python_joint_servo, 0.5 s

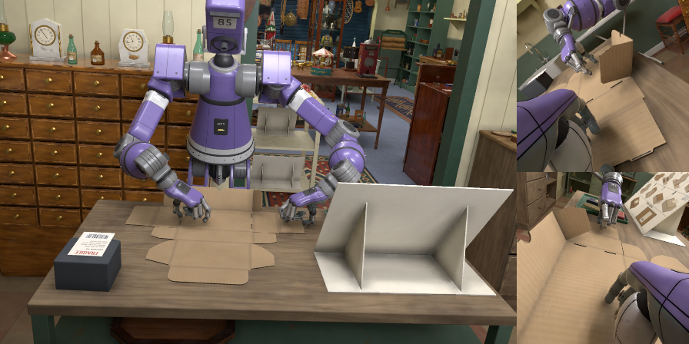R joints 58 22 -29 85 70 -88 -37, 476 -68 12, -26 8 -96, 31 95 0, 43, tips 16 7 119, 15 86 120, 6 43 74, -10 40 66. L joints 60 53 -42 79 107 -72 -79, 477 245 3, 2 -17 -99, -10 98 -17, 27, tips 16 -18 107, 16 -74 108, 6 -44 75, -10 -40 66. Torso joints 447. Base. Camera 1776 21 630, -94 7 -33, 5 100 7
right.servo_j([1.014, 0.382, -0.504, 1.483, 1.222, -1.533, -0.643])
right.gripper.move(0.043)
right.move_thumb(0.016, 0.007, 0.119)
right.move_index(0.015, 0.086, 0.120)
right.move_middle(0.006, 0.043, 0.074)
right.move_ring(-0.010, 0.040, 0.066)
left.servo_j([1.044, 0.917, -0.732, 1.384, 1.861, -1.254, -1.385])
left.gripper.move(0.027)
left.move_thumb(0.016, -0.018, 0.107)
left.move_index(0.016, -0.074, 0.108)
left.move_middle(0.006, -0.044, 0.075)
left.move_ring(-0.010, -0.040, 0.066)
torso.move(0.447)
base.move(0.000, 0.000, 0.000)

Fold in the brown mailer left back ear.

right.servo_j([1.003, 0.382, -0.505, 1.471, 1.218, -1.522, -0.654])
right.gripper.move(0.039)
right.move_thumb(0.013, 0.009, 0.119)
right.move_index(0.015, 0.083, 0.121)
left.servo_j([0.967, 0.887, -0.574, 1.293, 2.150, -1.345, -1.546])
left.gripper.move(0.023)
left.move_thumb(0.018, -0.021, 0.106)
left.move_index(0.016, -0.075, 0.108)
left.move_middle(0.007, -0.044, 0.075)
left.move_ring(-0.009, -0.040, 0.066)
